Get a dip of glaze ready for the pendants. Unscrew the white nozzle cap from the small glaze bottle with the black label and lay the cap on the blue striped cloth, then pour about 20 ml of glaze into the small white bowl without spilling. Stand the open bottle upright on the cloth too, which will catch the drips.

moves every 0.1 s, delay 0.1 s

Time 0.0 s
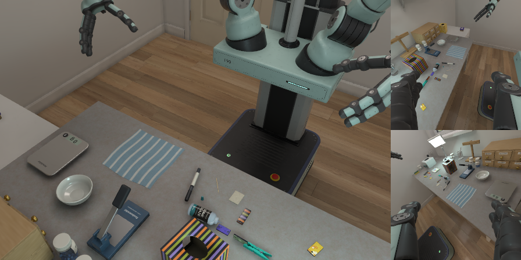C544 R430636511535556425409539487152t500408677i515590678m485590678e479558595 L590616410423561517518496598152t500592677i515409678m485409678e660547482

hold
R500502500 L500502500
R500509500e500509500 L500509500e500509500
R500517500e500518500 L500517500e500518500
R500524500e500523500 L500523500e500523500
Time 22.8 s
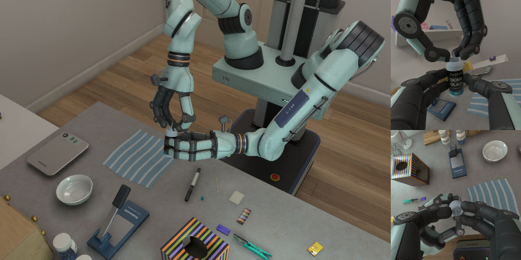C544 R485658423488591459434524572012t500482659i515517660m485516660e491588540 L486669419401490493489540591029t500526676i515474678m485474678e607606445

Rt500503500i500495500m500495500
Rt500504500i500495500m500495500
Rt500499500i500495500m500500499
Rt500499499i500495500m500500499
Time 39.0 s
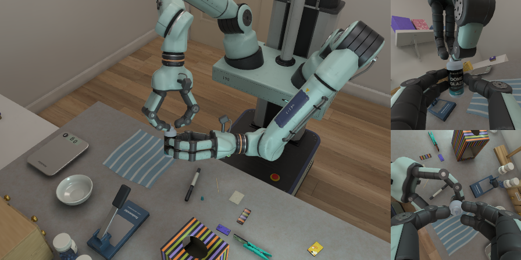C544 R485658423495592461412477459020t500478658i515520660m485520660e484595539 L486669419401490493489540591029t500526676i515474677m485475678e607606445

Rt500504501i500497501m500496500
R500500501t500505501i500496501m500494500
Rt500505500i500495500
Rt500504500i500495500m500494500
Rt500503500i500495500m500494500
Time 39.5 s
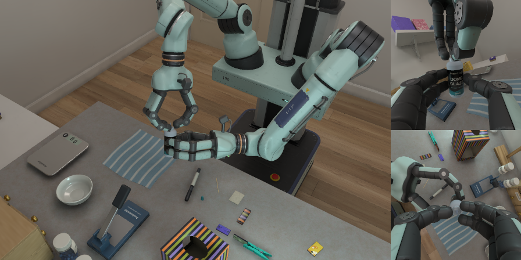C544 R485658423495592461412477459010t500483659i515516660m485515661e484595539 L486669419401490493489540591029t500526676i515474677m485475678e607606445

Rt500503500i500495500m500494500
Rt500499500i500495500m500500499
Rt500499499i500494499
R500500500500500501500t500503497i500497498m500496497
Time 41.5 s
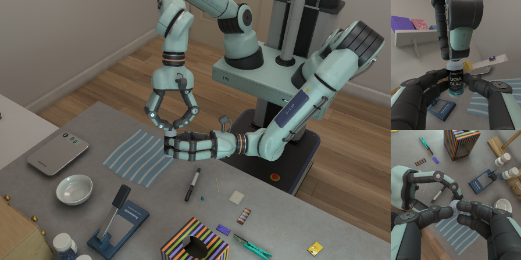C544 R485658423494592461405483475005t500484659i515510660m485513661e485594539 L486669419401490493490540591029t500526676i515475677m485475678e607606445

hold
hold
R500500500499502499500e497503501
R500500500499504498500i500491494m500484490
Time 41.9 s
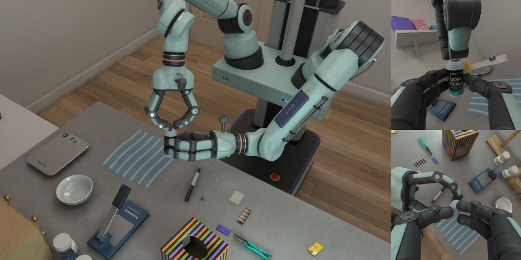C544 R485658423494592461404483476005t500484659i515510660m485513661e485595539 L486669419401490493490540591029t500526676i515474677m485474678e607606445

hold
hold
hold
R500500500501485507500e495504500
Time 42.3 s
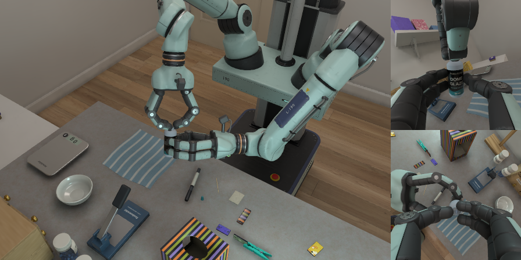C544 R485658423494592460404484478005t500484659i515510660m485514661e484595539 L486669419401490493490540591029t500526676i515474677m485474678e607606445

R500500500502468514500
R499501500502466514500
R500500500501480508500 Lt500477492i500517495
hold
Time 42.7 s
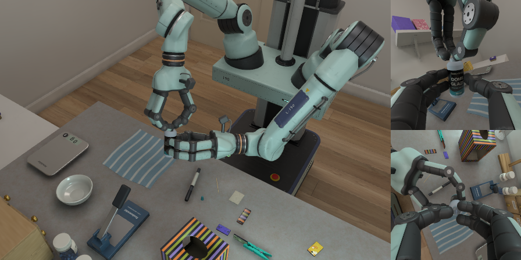C544 R485658423494592461423471443005t500484660i515512660m485511661e483596539 L486669418401490492489540591029t500527677i515475677m485476677e607606445

R500500500500499501500
hold
R500500500500502499500
R500499500500508497500
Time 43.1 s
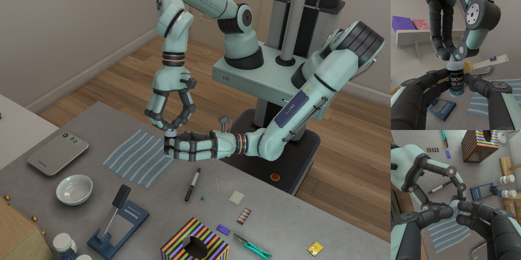C544 R485658423494592461423471444005t500484659i515512660m485511661e483596539 L486669418401490492489540591029t500527677i515475677m485476677e607607445

R500500500499514494500
R501500500499516493500
R500500500499515494500
R500500500499509497500
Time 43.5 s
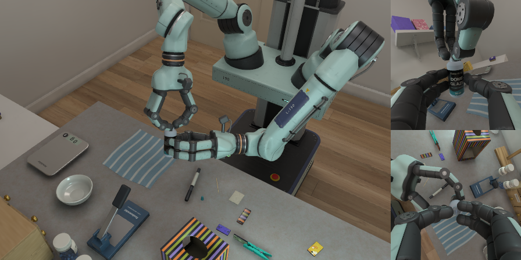C544 R485658423494592461412477459005t500484659i515511660m485512661e483596539 L486669419401490493490540591029t500526677i515475677m485475678e607607445

Ri500490495
R500500500500501499500
R500500500
L500500500500499500500
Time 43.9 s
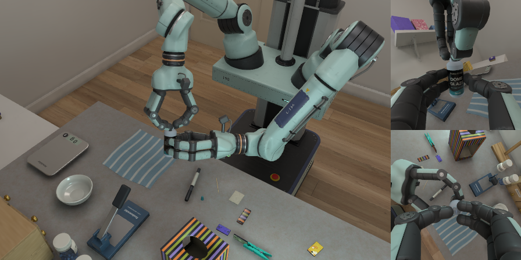C544 R485658423494592460409479464005t500484660i515511660m485512661e483595539 L486669419401490493490540591029t500526677i515475677m485475678e607606445

hold
hold
R500500500500505498500
R500500500500509496500e499502500
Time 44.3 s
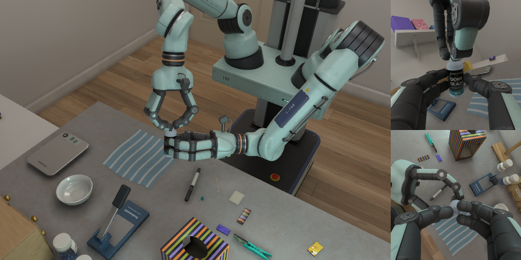C544 R485658423494592461408480466005t500484660i515511660m485513661e484595539 L486669419401490493490540591029t500526677i515475677m485475678e607606445

R500500500499511495500
R500500500499511496500
R500499500499507498500
R501499500500503499500i500493496m500483489
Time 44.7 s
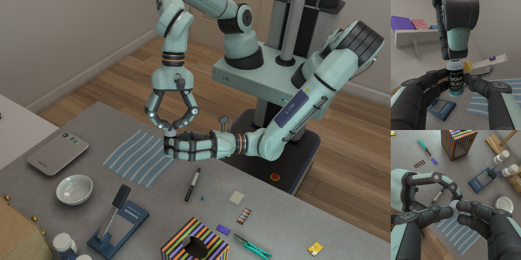C544 R485658423494592461404484478005t500484659i515509660m485514661e483596539 L486669419401490493489540591029t500526677i515475677m485475678e607606445

R500500500
hold
R500500500500497501500
R500500501501484507500e495505501
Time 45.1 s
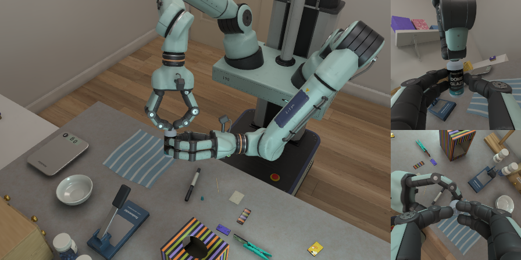C544 R485658423494592461404484478005t500484660i515509660m485514661e484595539 L486669419401490493489540591029t500526677i515475677m485475678e607606445

R500500501501469513500
R500500500502467514500
R501499500501480509500 L500499500
R501500500
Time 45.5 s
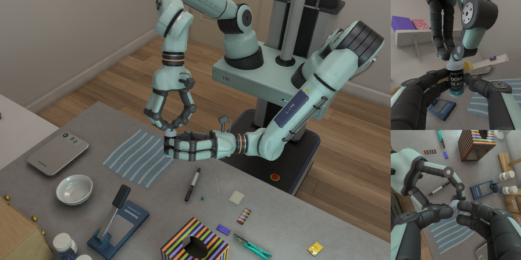C544 R485658423494592461422471444006t500484660i515512661m485512660e482597539 L486669418401490492489540591029t500527677i515475677m485476677e607606445

hold
hold
R500500500500506498500
R500500500500512495500
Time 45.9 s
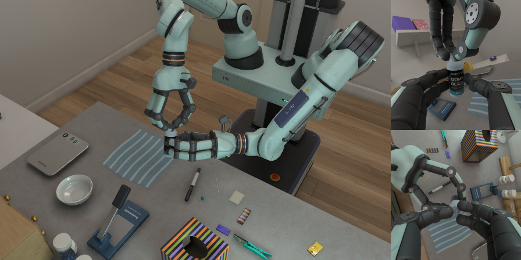C544 R485658423494592460422471444006t500484660i515512661m485512660e482597540 L486669419401490492489540591029t500527677i515475677m485476677e607606445

R500500500499514494500
R500500500499514494500
R500500500500509496500e499502499
R501500500500504498500 L500499500500500500500
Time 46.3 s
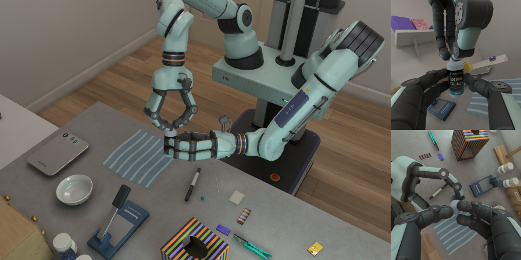C544 R485658423494592461411477461005t500484660i515511661m485512660e483596540 L486669419401490493490540591029t500526677i515475677m485475678e607606445

hold
hold
R500500500499506498500
R500500500499511495500
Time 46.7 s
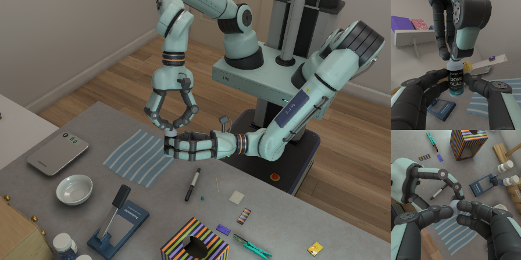C544 R485658423494592460409479465005t500484660i515511661m485513660e482597539 L486669419401490493490540591029t500526677i515475677m485475678e607606445

R500500500499514494500
R500500500499513494500
R500500500500508497500
R500500500500503499500
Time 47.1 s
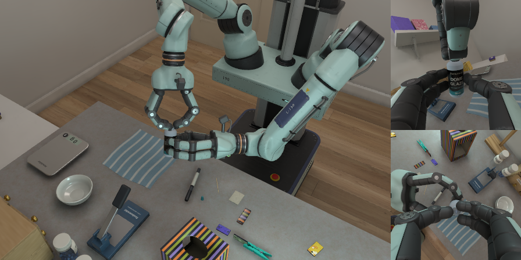C544 R485658423494592461403485480005t500484660i515509660m485514661e483596539 L486669419401490493490540591029t500526677i515475677m485475678e607606445

Rt500516489i500494497
hold
R500501500
R500503499
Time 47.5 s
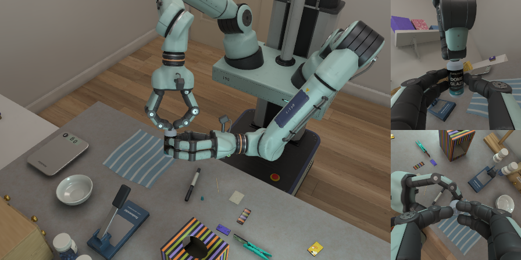C544 R485658423494592460403485481005t500484660i515509660m485514661e483596539 L486669419401490493490540591029t500526677i515475677m485475678e607606445

R500505498500498501500
R500505498501484507500
R500503499502469513500i500495498m500482489e497505498
R500502500502466515500 Lt500476490i500516494m500517494
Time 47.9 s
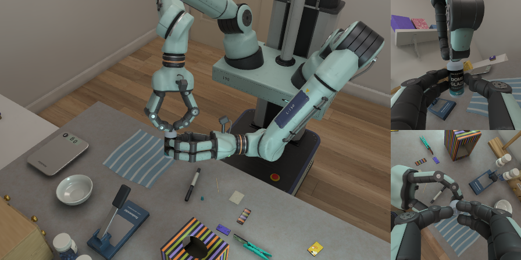C544 R485658423494592460408479466005t500484660i515510660m485514661e483597539 L486669418401490492489540591029t500527677i515475677m485476677e607607445

R500500501501476511500
R500498502501487506500
hold
R500500500500498501500
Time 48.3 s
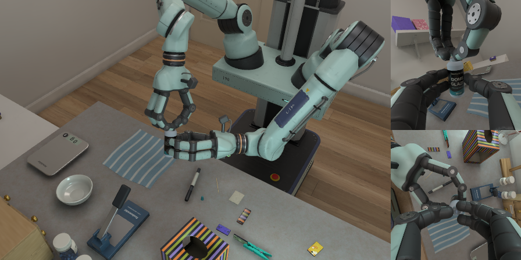C544 R485658423494592460425469441005t500484660i515509660m485514661e482597539 L486669419401490492489540591029t500527677i515475677m485476677e607606445

hold
hold
R500500500501489505500t500514490i500496499m500484490
R500500500502477510500t500512491i500498500m500485491
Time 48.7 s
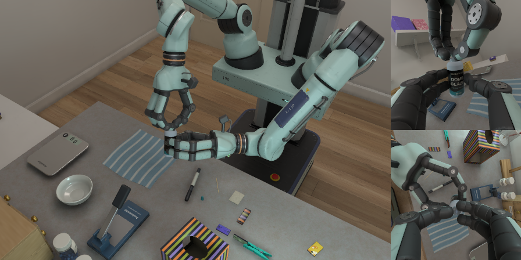C544 R485658423494592460430467436005t500484660i515509660m485514661e482597539 L486669419401490493489540591029t500526677i515475677m485475677e607606445

R500500501502469513500t500511493i500499501m500486492e497504500
R500500501502464515500t500510493i500500501m500487492
R500500500502462516500t500509494m500488493
R500500500502461517500t500508494i500501501
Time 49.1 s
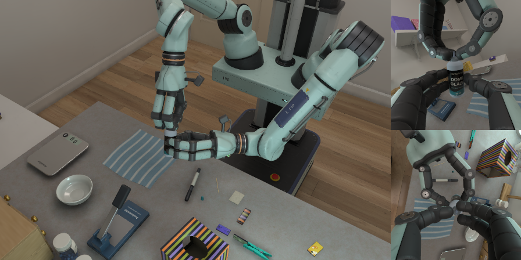C544 R485658424494592460478460411005t500484660i515509660m485514661e481598540 L486669419401490493489540591029t500526677i515475677m485475677e607606445

R500500500502461517500
R500500500503461517500t500508495m500489494e498503500
R500500500503462517500
R500500500502462517500t500507495m500490494
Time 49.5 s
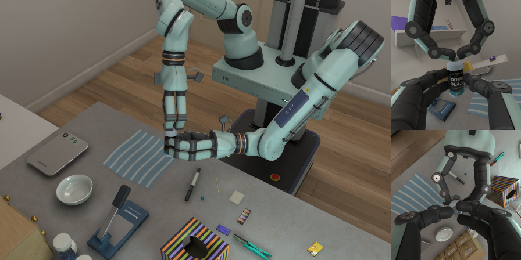C544 R485658424494592461539466414005t500483660i515509660m485513661e481598539 L486669419401490493489540591029t500526677i515475677m485475677e607606445

R500500500502461517500
R500500501503461517500e497504499
R500500500503461517500
R500500500502462516500
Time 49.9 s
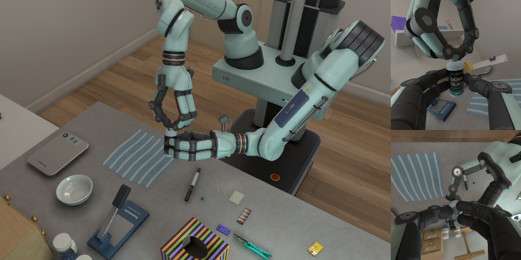C544 R485658424494592461586485451005t500483660i515509660m485513661e480599539 L486669419401490493489540591029t500526677i515475677m485475677e607606445

R500499500502462516500
R500499500502461517500
R500500500502461517500e499502499
R500500500502461517500
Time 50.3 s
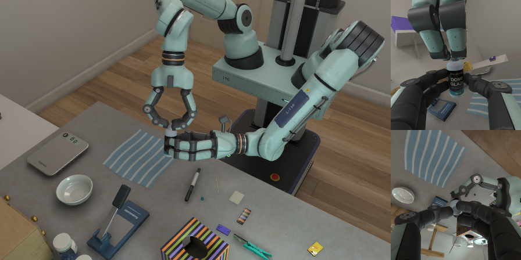C544 R485657424494592460600509505005t500483659i515509660m485513661e480599539 L486669419401490493489540591029t500526677i515475677m485475677e607606445

R500500500502461517500
R500499500502464516500
R500499500502470513500e499503499
R500500500502479509500
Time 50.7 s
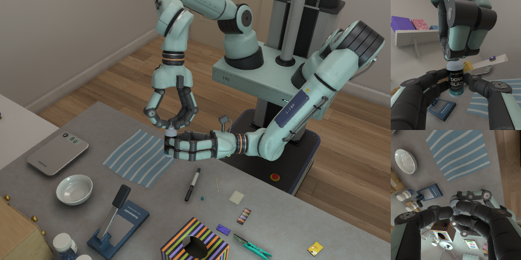C544 R485657424494592460583527549005t500483659i515509660m485513661e480599539 L486669419401490493489540591029t500526677i515475677m485475677e607606445

R500500500501490504500
R501500500
hold
Li500515496m500517495
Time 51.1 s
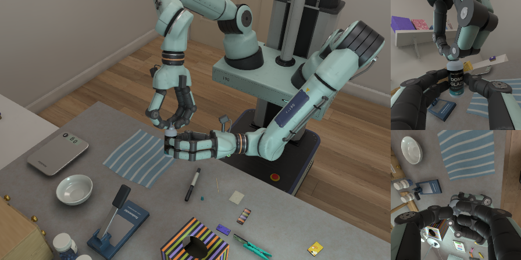C544 R485657423494592461573531561005t500483659i515509660m485513661e480600539 L486669419401490493489540591029t500526677i515475677m485475677e607606446

Rt500504498m500495498
Rt500500501i500499500m500499500
Rt500499500i500501500m500501500
hold
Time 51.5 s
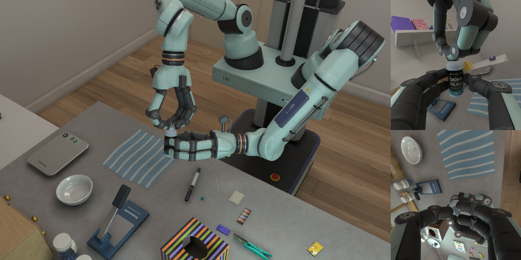C544 R485657423494592461574531560006t500483660i515509660m485513661e480600539 L486669419401490493489540591029t500526677i515474677m485474678e607606445

Rt500498500i500502500m500502500
Ri500502500m500502500
Rt500495499i500506500m500505500
Rt500492499i500511500m500508500 Li500517495m500519494
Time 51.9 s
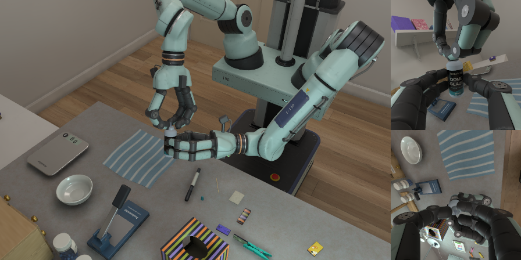C544 R485657424494592461574531560010t500481660i515511660m485515661e480600539 L486669419401490493489540591029t500525676i515474677m485474678e607606445

Ri500511500m500507499
Rt500498499i500507500
Rt500501500
Rt500502500
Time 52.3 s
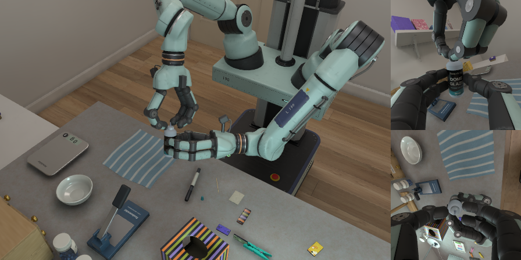C544 R485657424494592461574531560025t500474658i515522660m485522660e480600539 L486669419401490493489540591029t500525676i515474677m485474678e607606446

R500500500499505498500
R500499500499516494500
R500499500499526489500
R501499499498533485500
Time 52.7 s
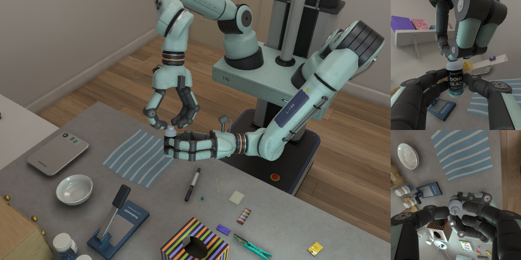C544 R485657423494592461587524543024t500476659i515522660m485523660e480600539 L486669419401490493489540591029t500525676i515474677m485474678e607606446

R500499499497537484500e499500500
R500499500498539484500 L500500500
R499500500498539483500
R499500499498539483500
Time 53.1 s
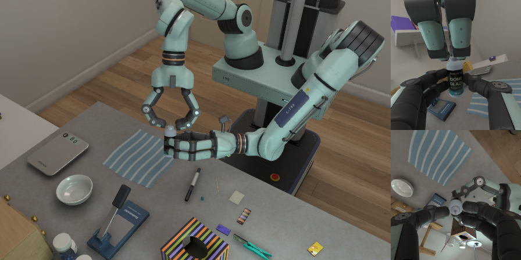C544 R485657423494592461599502488024t500476659i515522660m485523660e480599539 L486669419401490493489540591029t500525676i515474677m485474678e607606445

R499499500498538483500e499501500
R499499500497538484500
R498500500497539484500
R499500501498539483500e510489502
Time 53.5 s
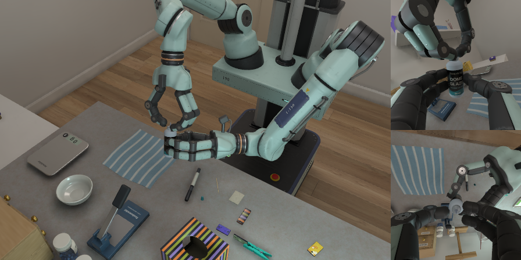C544 R484657423493592460575478437024t500476659i515522660m485523660e481599539 L486669419401490493489540591029t500525676i515474677m485474678e607606445

R499500501498539483500e517481503
R499500502498541482500e521477503
R499500502497542482500e524476502
R499500502497542482500e525478502
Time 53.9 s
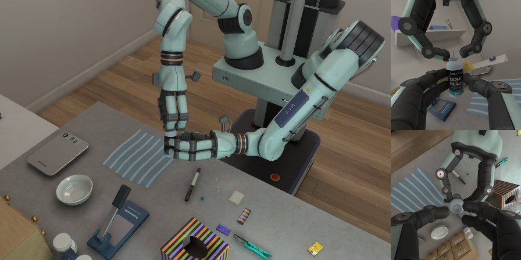C544 R483658424494592461519462409024t500476659i515522660m485523660e489590540 L486669419401490493489540591029t500525676i515474677m485474678e607606445

R499500503497541482500e525480501
R499500503498540482500
R500500503498540483500
R501501502498540483500
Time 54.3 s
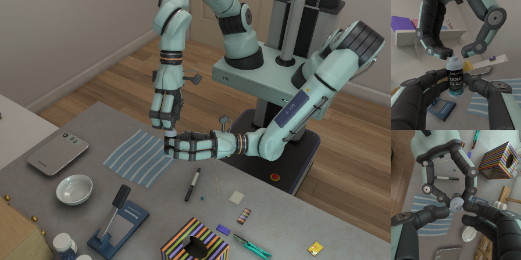C544 R483658425494592461455462419024t500476659i515522660m485523660e497584540 L486669419401490493489540591029t500525676i515474677m485474678e607606445

R503501502498540483500
R503501502498540483500
R503501501497540483500
R503501501497540483500
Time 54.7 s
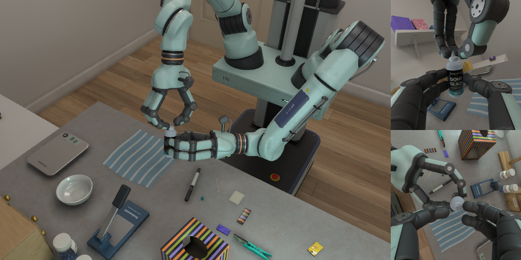C544 R484658425494592461410478462024t500476659i515522660m485523660e500582540 L486669419401490493489540591029t500525676i515474677m485474678e607606445

R503500500498540483500
R503499500498541482500
R503500500498542482500
R502499499497542482500
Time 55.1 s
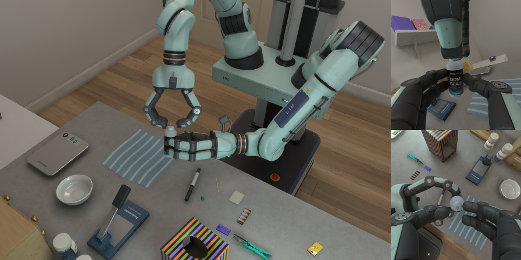C544 R485658425494592461402503521024t500476659i515522660m485523660e505580539 L486669419401490493489540591029t500525676i515474677m485474678e607606445

R503499498497542482500
R502499498498542482500
R502499498498542482500
R502499498497543482500
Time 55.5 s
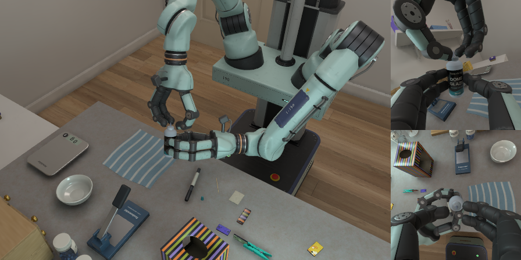C544 R486658424494592461437527573024t500476659i515522660m485523660e509579537 L486669419401490493489540591029t500525676i515474677m485474678e607606445

R502499498497538484500
R501499498498531487500
R500500499499519491500
R500500500500508496500
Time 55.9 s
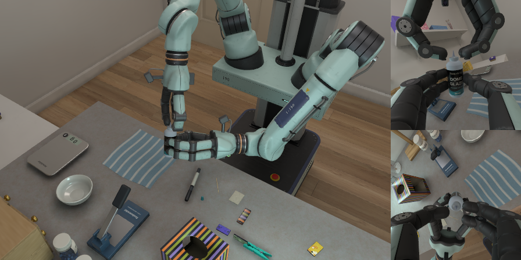C544 R487657423494592460481538591024t500476659i515522660m485523660e513578536 L486669419401490493489540591029t500525676i515474677m485474678e607606445

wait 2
Rt500501500i500499500m500499500
Rt500504500i500496500m500496500
Rt500505500i500495500m500495500
Ri500495500m500495500
